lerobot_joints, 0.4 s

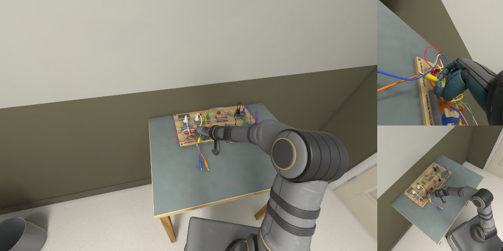R joints 10 26 22 114 92 26 -144, 521 189 66, 33 14 -93, 40 87 27, 0, tips 14 31 90, 16 43 91, 6 38 52. Torso joints 539. Base. Camera 20 171 654, 69 10 -71, 15 -99 0
{"j1.pos": 9.6, "j2.pos": 26.2, "j3.pos": 21.9, "j4.pos": 113.6, "j5.pos": 92.1, "j6.pos": 25.8, "j7.pos": -143.5, "grip.pos": 0, "thumb_x.pos": 13.5, "thumb_y.pos": 31.0, "thumb_z.pos": 90.2, "index_x.pos": 16.3, "index_y.pos": 42.8, "index_z.pos": 91.2, "middle_x.pos": 5.6, "middle_y.pos": 38.0, "middle_z.pos": 52.3, "t1.pos": 539.4, "forward.pos": 0.0, "left.pos": 0.0, "turn_left.pos": 0.0}

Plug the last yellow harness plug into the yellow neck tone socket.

{"j1.pos": 3.8, "j2.pos": 22.1, "j3.pos": 23.9, "j4.pos": 113.2, "j5.pos": 88.9, "j6.pos": 17.9, "j7.pos": -128.3, "grip.pos": 1, "thumb_x.pos": 16.4, "thumb_y.pos": 41.6, "thumb_z.pos": 84.1, "index_x.pos": 18.7, "index_y.pos": 33.2, "index_z.pos": 84.5, "middle_x.pos": 5.6, "middle_y.pos": 37.5, "middle_z.pos": 52.9, "t1.pos": 539.4, "forward.pos": 0.0, "left.pos": 0.1, "turn_left.pos": 0.0}
